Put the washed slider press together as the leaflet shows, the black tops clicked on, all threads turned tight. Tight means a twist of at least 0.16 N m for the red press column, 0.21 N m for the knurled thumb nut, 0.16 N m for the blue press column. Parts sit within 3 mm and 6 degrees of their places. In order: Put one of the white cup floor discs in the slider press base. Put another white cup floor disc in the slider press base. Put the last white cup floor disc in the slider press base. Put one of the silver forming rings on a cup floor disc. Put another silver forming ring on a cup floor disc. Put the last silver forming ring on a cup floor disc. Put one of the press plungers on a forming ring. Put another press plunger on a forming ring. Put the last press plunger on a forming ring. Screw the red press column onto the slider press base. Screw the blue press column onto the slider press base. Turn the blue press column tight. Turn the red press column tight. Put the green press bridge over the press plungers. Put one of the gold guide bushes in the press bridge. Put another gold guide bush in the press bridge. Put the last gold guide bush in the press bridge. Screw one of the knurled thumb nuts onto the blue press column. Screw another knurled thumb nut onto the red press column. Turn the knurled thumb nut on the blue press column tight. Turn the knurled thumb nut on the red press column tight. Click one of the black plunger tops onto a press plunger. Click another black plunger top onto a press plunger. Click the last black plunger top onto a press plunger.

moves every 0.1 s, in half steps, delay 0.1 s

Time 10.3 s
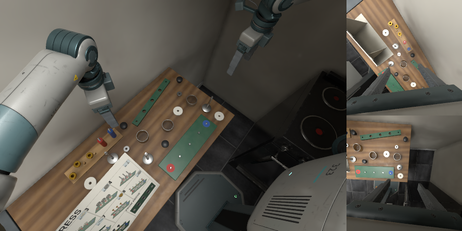C565 R576632367501600500572499570097e657549383 L460635314499600500454500589098e446561230

R414618481e376538527 L441610412502430499500
R414618484501500502496e376544522 L443612413500432500497
R414616484e377548517 L443610413500432500500
R414618484502500503497e376554511 L443612413500432500496
R415618486 L442610414500430500500
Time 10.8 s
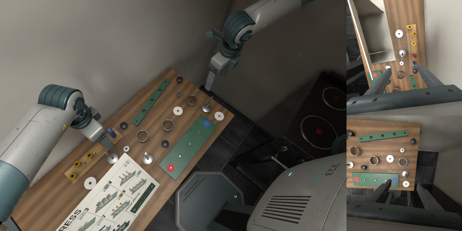C565 R559655364501600500572499570090e634556388 L448657298500600500419500558091e441572215

R415618486502500503496 L443610413500430500496e493550437
R415618486 L442610414500430500500
R415618486501500502497 L443612413500432500497
R415618486 L443612415501432502500
R417618486501500502497 L444612414499432503497
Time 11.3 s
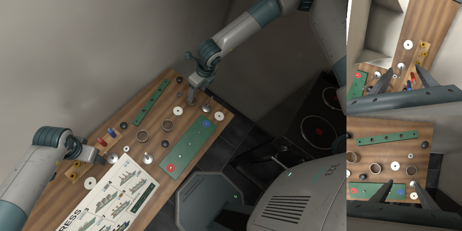C565 R542678361501600500572500570080e611568388 L437679282501600500401501515080e440582201

R421620489e401588475 L448614419501434502500
R429620491e410588470 L452614426500440500500e504540475
R448606494 L465602444500456500500e505548488
R467584496 L476582463501470502500
R484552500 L490552480
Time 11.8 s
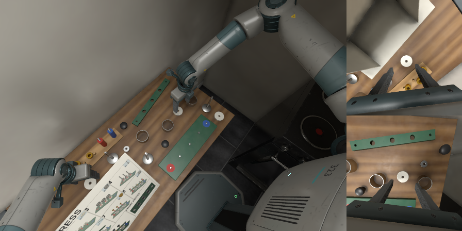C565 R527701358501600499572500570077e592585384 L426701267501600500404501473077e440592194

hold
hold
hold
hold
hold
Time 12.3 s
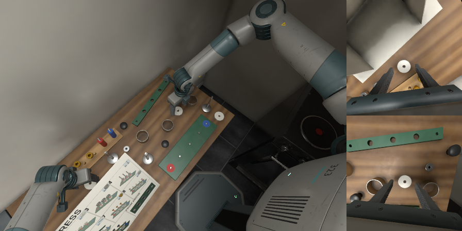C565 R525708358500600500572500570077e589590382 L425708264500600500406500467077e441596193

hold
hold
L504494500
R504496500
L504494500
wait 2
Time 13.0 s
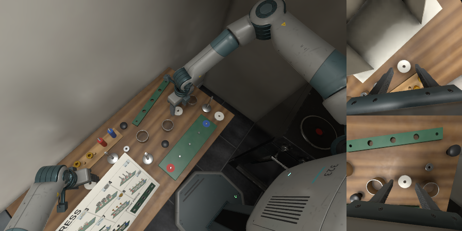C565 R525708358500600500572500570077e589590382 L425708264500600500406500467077e441596193

R504514500
R505530501
R505542501
R505542501
R503528501
hold
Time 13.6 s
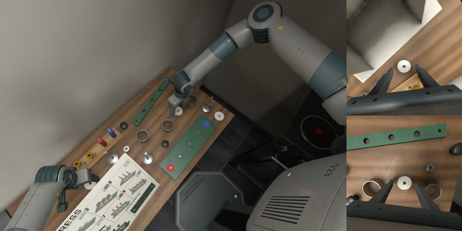C565 R525713358500600500572500570077e589593382 L425708264500600500406500467077e441596193

R503504498
hold
hold
R503500501500500500460
R503500501500500500460
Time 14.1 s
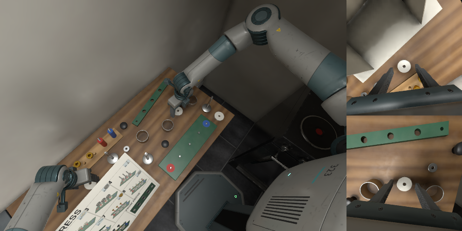C565 R525715358500600500572500570077e589595381 L425708264500600500406500467077e441596193

R503498501500500500460
R502498499500500500490
R502498499501500502490
R502498499501500502490
hold
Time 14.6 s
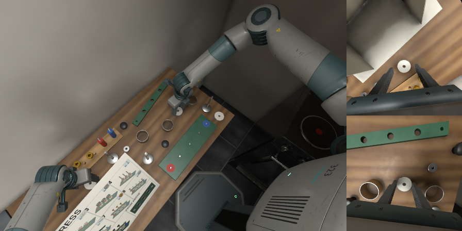C565 R525715358500600500572500570052e589595381 L425708264500600500406500467077e441596193

hold
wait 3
R504482500
R509466492
R527450470
R549444445
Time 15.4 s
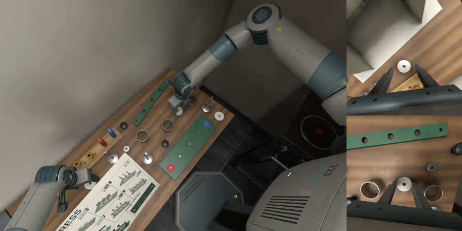C565 R525713358500600501572500570052e589594382 L425708264500600500406500467077e441596193

R568448422e538482517
R580456408e540496516
R583464402
R584470399
R586480398
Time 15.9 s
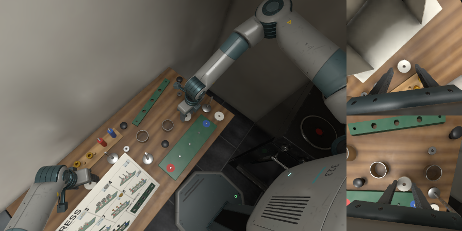C565 R537704345499600501572500570052e596590385 L425708264500600500406500467077e441595193

R583490402
R567504421
R546516445
R527518470
hold
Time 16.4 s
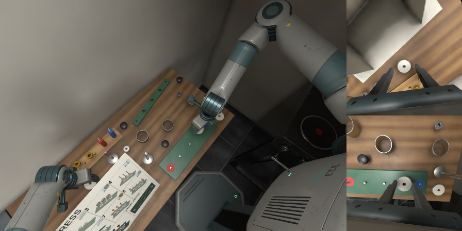C565 R551703328500600501572500570052e597594385 L425708264500600500406500467077e441595193

hold
hold
hold
hold
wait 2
R503508501 L504514500
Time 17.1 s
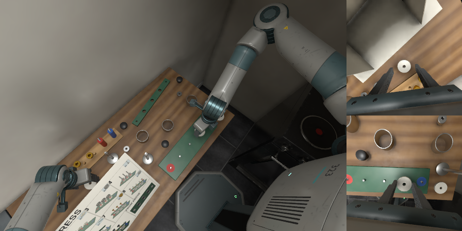C565 R552705326500600501572500570052e597596385 L425708264500600500406500467077e441595193

R503520501 L504530500497500499500
R503526501 L504540500
R503528501 L502540499
R503524501 L504528500500500500500
R504520500
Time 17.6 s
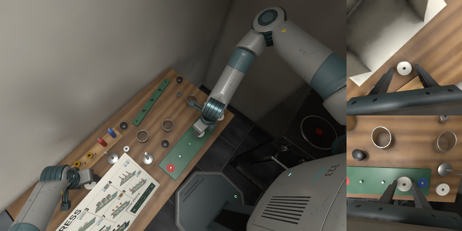C565 R552709326500600500572500570052e597598384 L425714264500600499406500467077e441598195

R503514498
hold
hold
L502498499500500500460
L502498499500500500460
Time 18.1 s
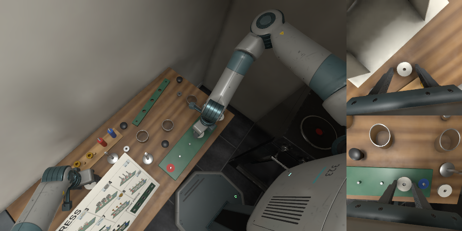C565 R552711326500600501572500570052e597601384 L425715264500600500406500467076e441600196

L502496499500500500460
L502496499500500500490
L502496499501500502490
L503496501501500502490
hold
hold
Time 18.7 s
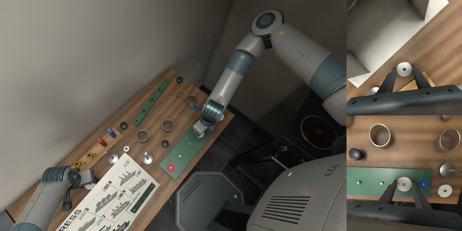C565 R552711326500600501572500570052e597601384 L425715264500600500406500467052e441600195

hold
hold
hold
R503498501500500500516
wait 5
R503480501e497480502 L503478498
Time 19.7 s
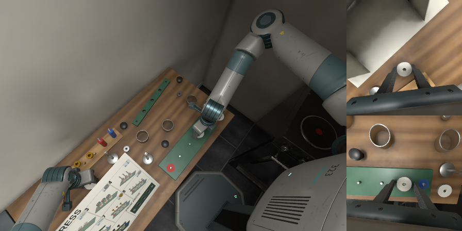C565 R552711326500600501572500570068e597600384 L425715264500600500406500467052e441599195

R508460505500502500503 L503452498
R529448522500514500500 L504412500
R556448543500530500500 L505380501500502500500
R579462562500542500500 L508356502
R590478572500550500503e633480533 L514346503497504499500e495428473
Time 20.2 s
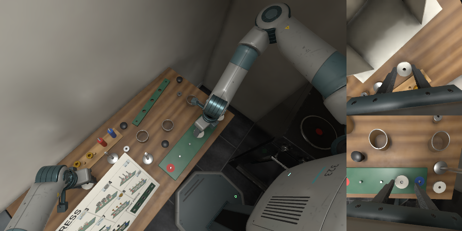C565 R555705329500600501576499566071e601595386 L425705264500600500406500467052e441594192

R593490578500552500500e650500525 L519344505497506499500e498428478
R594498577500552500500e658512515 L522346506499508498500e503430482
R595506578500552500500 L526346505499512498500
R592514576500552500500 L533348508499514498500
R576526562500542500500 L544350511499518498500
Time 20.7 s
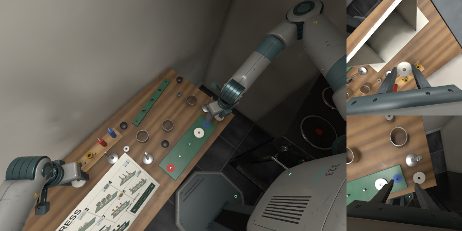C565 R572702343500600500593500537074e630595391 L428676265500600500404500471052e441581185

R554536545500532500503 L555356514497522499500
R534532526 L570366519497530499500e504440514
L586380523497538499500
L601404529500544500500
L612430531500550500500
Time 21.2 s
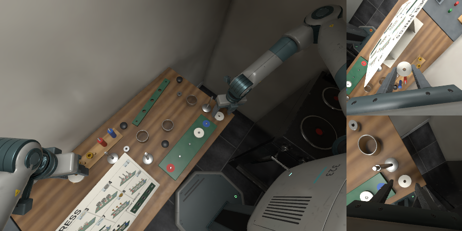C565 R583708352500600500599500517077e646597390 L439649268500600500401500487052e442569184

L617460533499552498500
L621482535499552498500e497480562
L621496535499552498500e497484569
L621502535501552497500e499486573
L621504535502552499500
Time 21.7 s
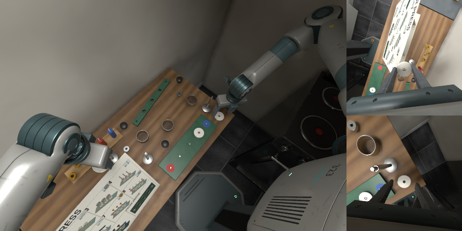C565 R583708352500600500599500516077e646598390 L460640275499600499402499521052e442564193

L620506533501552497500
R501498497 L622506532500552500500
L622506532499554498500
L622508532499554498500e514490606
L620508534501554497500
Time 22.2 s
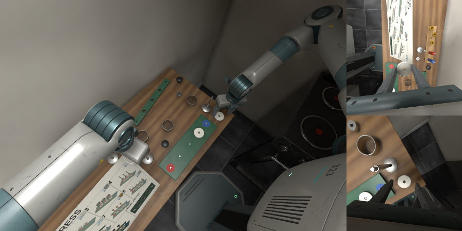C565 R583708352500600500599500516077e646597390 L483642282499600500415499553052e442562210

L618516535502552499500
L620528534502552499500
L617552533502550499500
L612576531500548500500
L598600528500542500500e535564619
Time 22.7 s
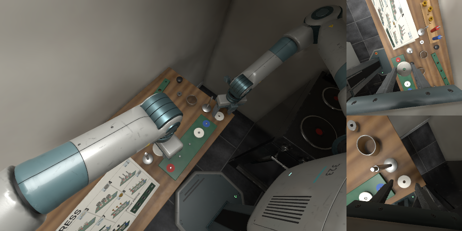C565 R583708353500600500599500516077e646598390 L506646289499600500439500579052e447562232

L585618522501536497500
L567632516501530497500
L553640511502524499500
L539646507502518499500e525610550
L531648505503514501500
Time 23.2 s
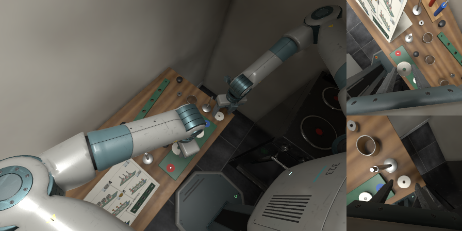C565 R583708353500600500599500516077e646598390 L522669294500600499460501592052e453578252

L523650503
L514646501502506499500
L508626498
L503596498
L501560495
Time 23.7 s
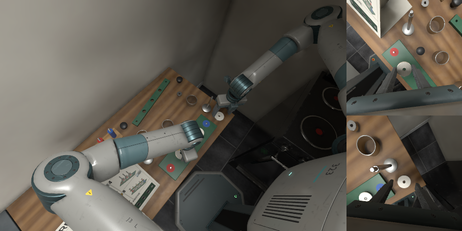C565 R583708353500600500599500516077e646598390 L527697296500600499466500594052e458600257

hold
L501510497
hold
hold
hold
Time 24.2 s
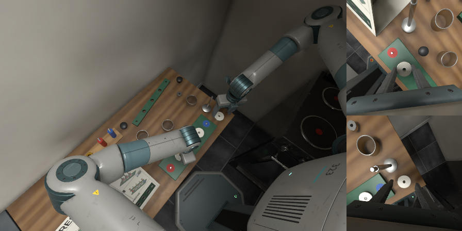C565 R583708353500600500599500516077e646598390 L527705296500600500467500594052e458606257

hold
hold
R497498495 L499498494e499490503
Le498490501
R497498495 L497498495
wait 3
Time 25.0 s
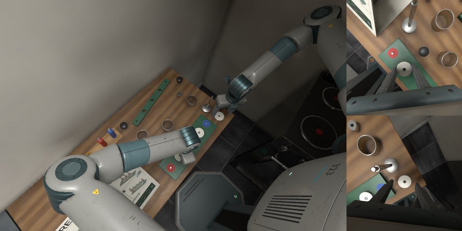C565 R582708352500600500599500516077e645598390 L526705295500600500467500594052e458604257

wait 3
R501514497 L502508496
R503530498 L502518496
R503542498 L502524496
R502540499 L501524497
R501528497 L501522497
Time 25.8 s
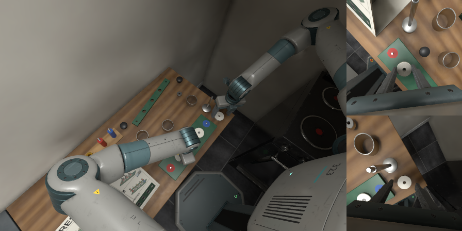C565 R583712352500600500599500516077e645600389 L527707295500600500467500594052e459606257

L501520497
L501514497
hold
hold
R501498497500500500460
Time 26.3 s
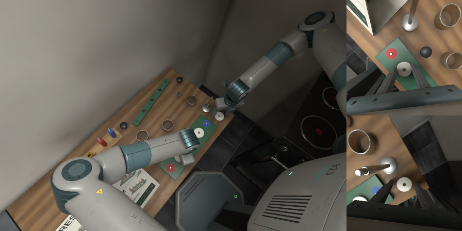C565 R583715352500600500599500516077e644602389 L527711295500600500467500594052e459609257

R501498497500500500460
R501498497500500500460
R500498496500500500490
R500498496500500500490
R500498496500500500490
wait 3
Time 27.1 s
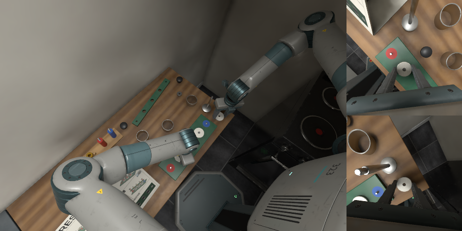C565 R583715352500600500599500516052e644602389 L527711295500600500467500594052e459609257

hold
L501498497501500502516
hold
hold
hold
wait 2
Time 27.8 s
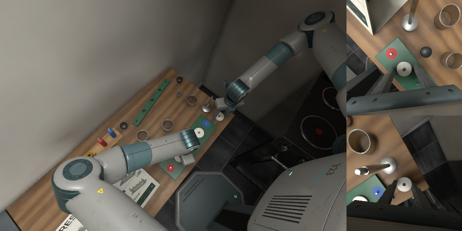C565 R583715352500600500599500516052e644602389 L527711295499600500467499594068e460609257

L500480496
L500456496
L496416498500502500500
L490384499500506500500
L480362498500510500500e472388489
L472354496500514500500
